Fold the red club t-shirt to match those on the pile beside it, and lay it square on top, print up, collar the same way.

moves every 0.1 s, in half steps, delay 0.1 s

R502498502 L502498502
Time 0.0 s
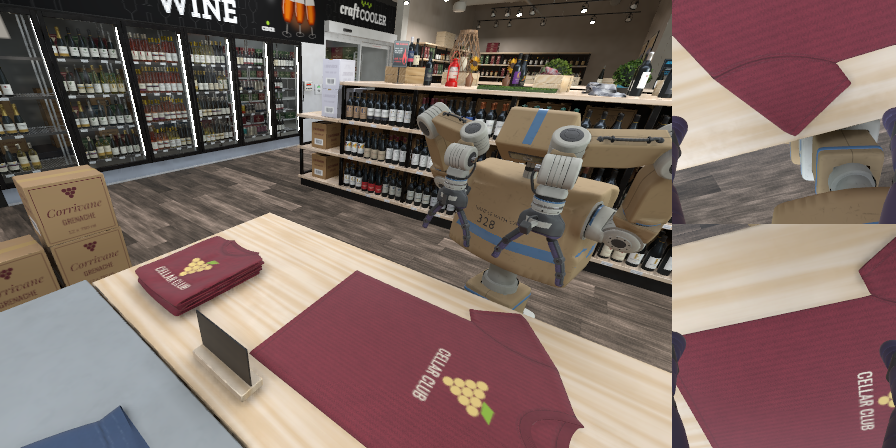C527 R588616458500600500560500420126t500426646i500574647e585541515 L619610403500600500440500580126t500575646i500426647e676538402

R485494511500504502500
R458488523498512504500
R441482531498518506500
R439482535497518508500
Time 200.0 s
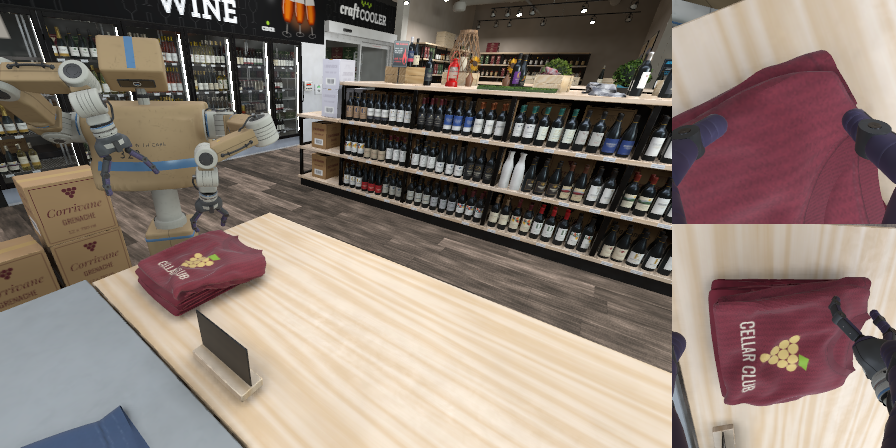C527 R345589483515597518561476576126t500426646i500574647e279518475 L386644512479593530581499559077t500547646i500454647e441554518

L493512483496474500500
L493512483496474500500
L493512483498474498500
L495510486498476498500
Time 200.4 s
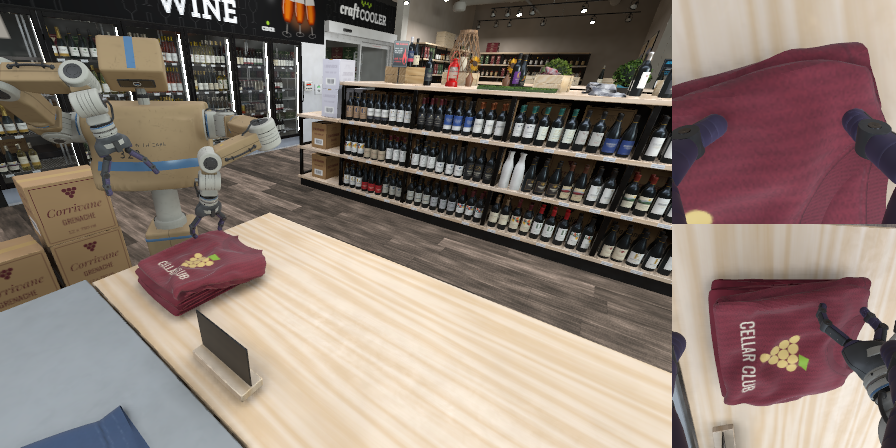C527 R345589483515597518561476576126t500426646i500574647e279518475 L385647509475594525569500572077t500547646i500454647e442557519

L495504492498484500500
L496500498
hold
hold
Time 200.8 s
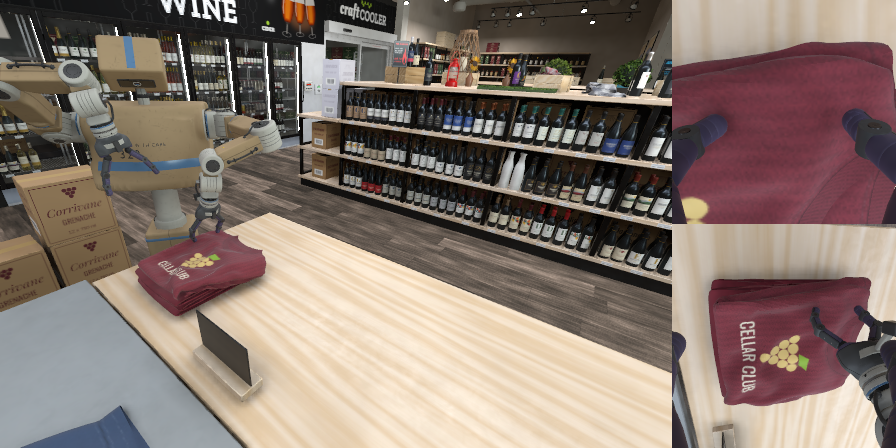C527 R345589483515597518561476576126t500426646i500574647e279518475 L385648507473594521562500578077t500547646i500454647e443559520

hold
L498502502
L498506502
L498508502
L500508502
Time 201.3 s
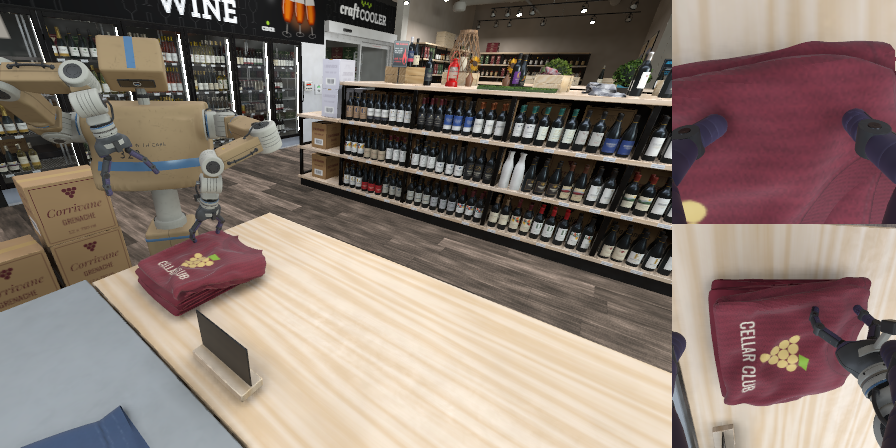C527 R345589483515597518561476576126t500426646i500574647e279518475 L385650507473594522562500578077t500547646i500454647e443559520

L500510502
L498510502
L498508502
L498508502
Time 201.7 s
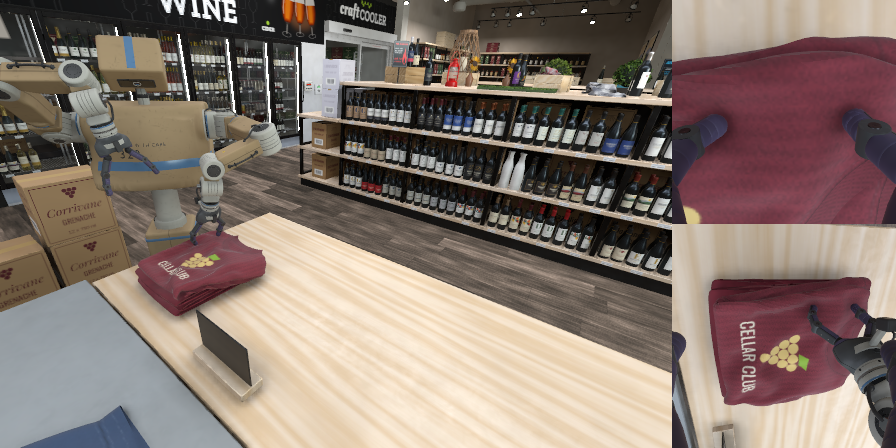C527 R345589483515597518561476576126t500426646i500574647e279518475 L385652507473594522562500578077t500547646i500454647e443561519

L498508502
L498508502
L498508502
L498496502
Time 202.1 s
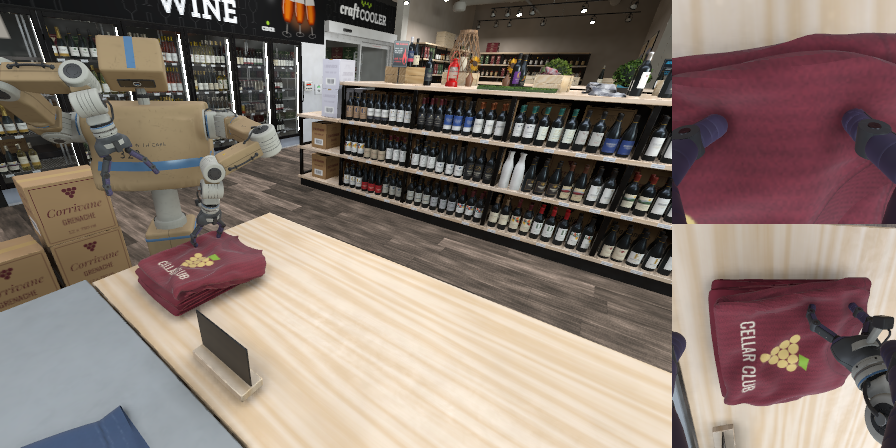C527 R345589483515597518561476576126t500426646i500574647e279518475 L385654507473594521562500578077t500547646i500454647e443563519

hold
Lt500499500
hold
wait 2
L494500505
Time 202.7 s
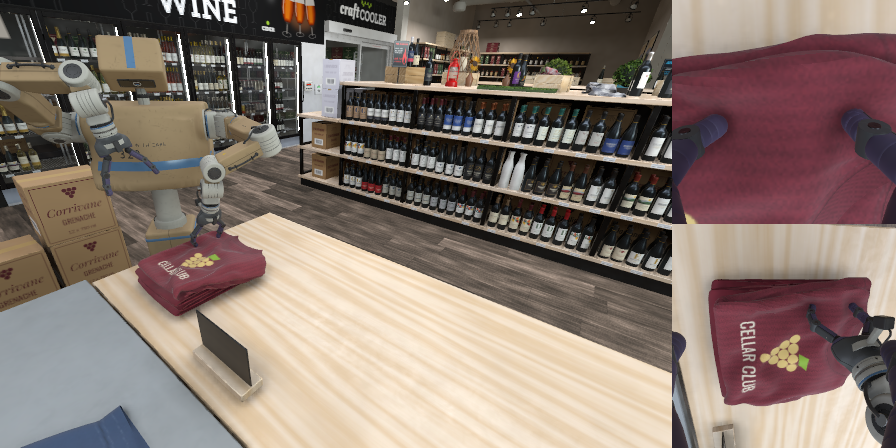C527 R345589483515597518561476576126t500426646i500574647e279518475 L385654507473594521562500578076t500547646i500454647e443562519

L491500509
L489498509
L489498509
L487498509
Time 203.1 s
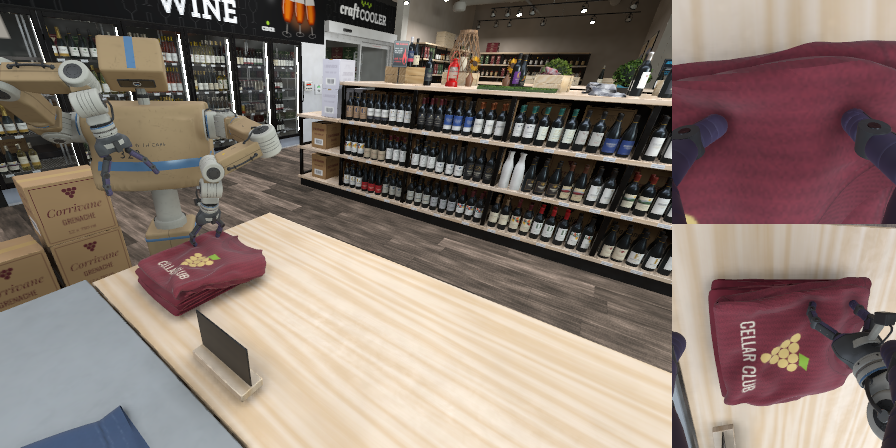C527 R345589483515597518561476576126t500426646i500574647e279518475 L384654508473594521562500578076t500547646i500454647e443563519

L487498509
L489500509
L489500509
L489498509
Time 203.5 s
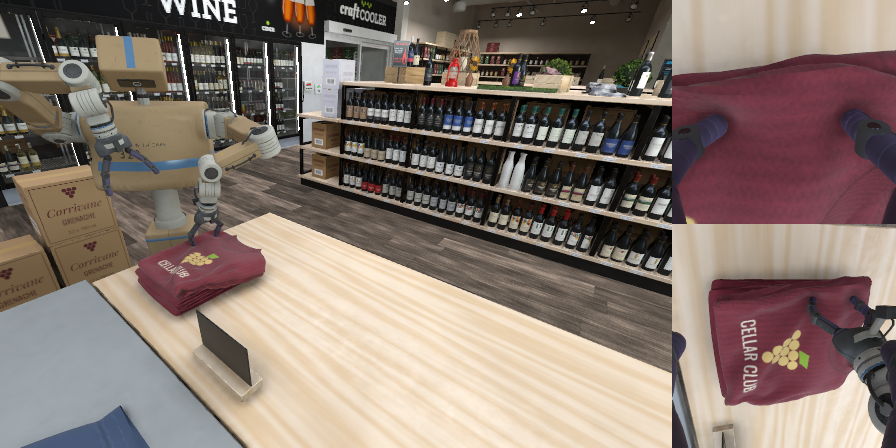C527 R345589483515597518561476576126t500426646i500574647e279518475 L382654509473594521562500578076t500546646i500454647e442563519

L489498511
L487500511
L489500509i500500499
hold
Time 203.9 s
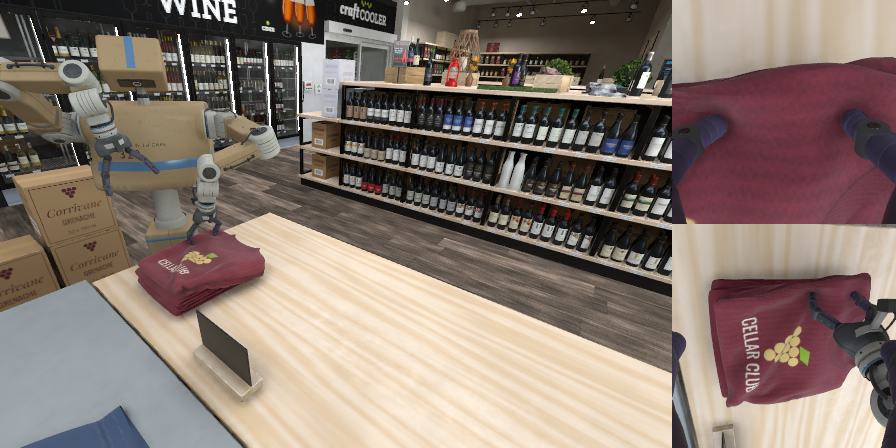C527 R345589483515597518561476576126t500426646i500574647e279518475 L380654511473594521562500578076t500546646i500454647e441564518

L496500504
Lt500501499
Li500501501
hold
L498494504t500489501i500513501
L498484502t500487501
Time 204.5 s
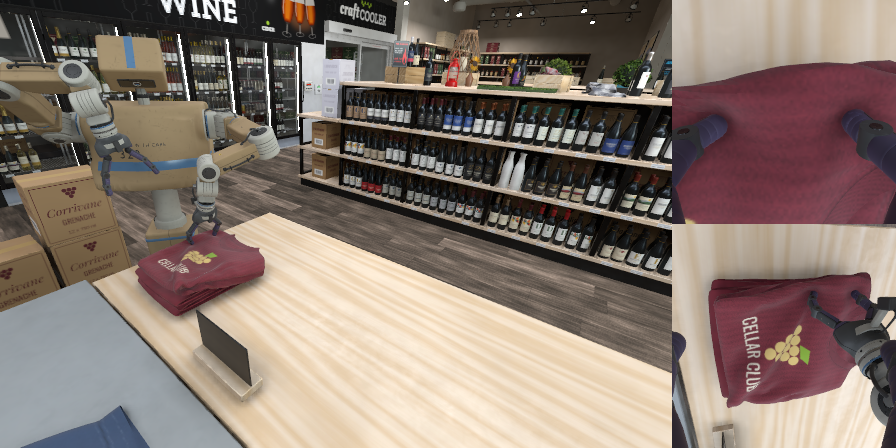C527 R345589483515597518561476576126t500426646i500574647e279518475 L380654511473594521562500578073t500545646i500455646e441564518

L498478502t500497500i500503500
L500478500t500488498i500518497
L500478500t500476494i500535490
L500476500t500467490i500545482
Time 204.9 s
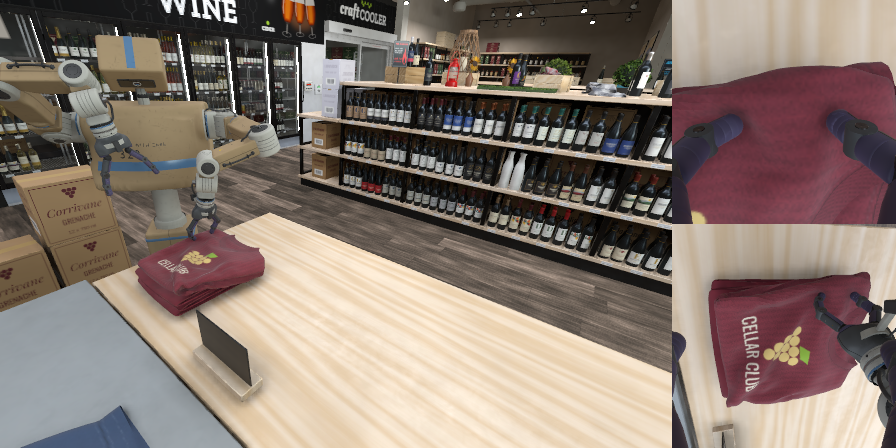C527 R345589483515597518561476576126t500426646i500574647e279518475 L380650511473594521562500578046t500532645i500470645e442562518

L495480508t500507502i500490503
L489486517i500474508
L491494515
hold
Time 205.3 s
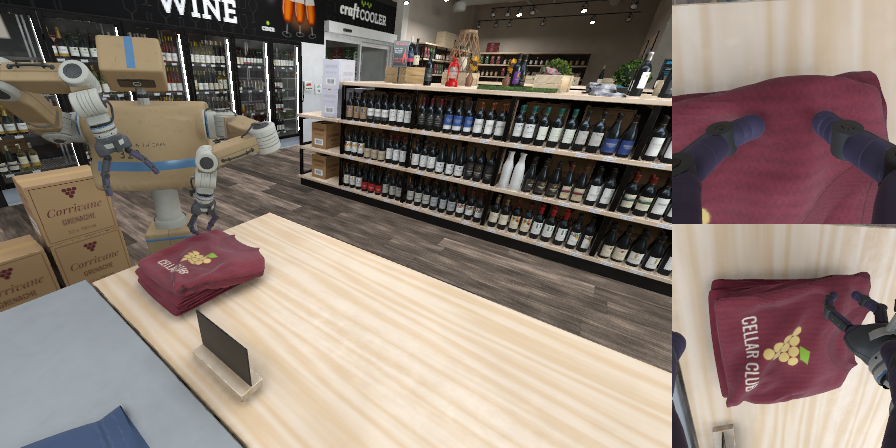C527 R345589483515597518561476576126t500426646i500574647e279518475 L379647513473594521562500578039t500530646i500474646e442560519

L498498502
hold
L493496509
L488494523
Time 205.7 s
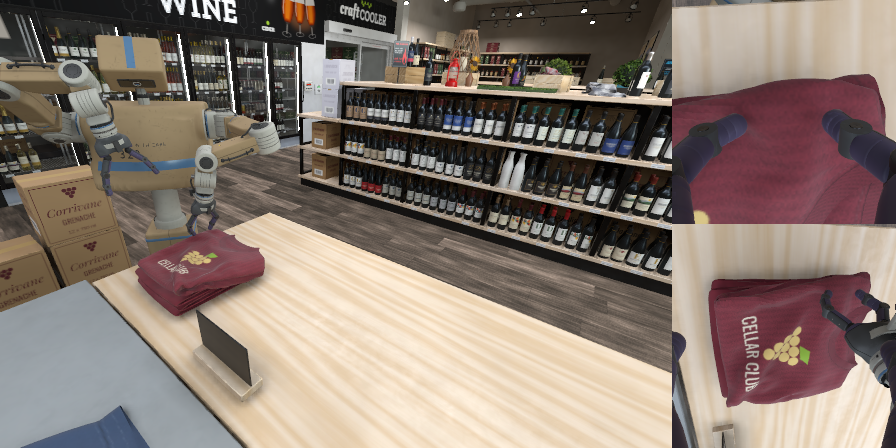C527 R345589483515597518561476576126t500426646i500574647e279518475 L378647514473594521562500578050t500534646i500467646e442560519

L484492529
L484492529
L484494529
L484494529
